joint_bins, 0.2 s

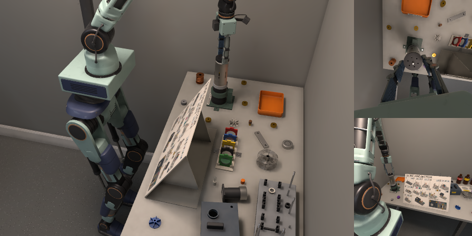R joints -9 30 25 97 -14 56 11, 476 239 253, 1 1 -100, 47 -88 -1, 57. Torso joints 427. Base. Camera 697 -1123 1109, -22 71 -66, 95 30 0

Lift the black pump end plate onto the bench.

129 123 129 125 131 136 126 89 128 128 128 128
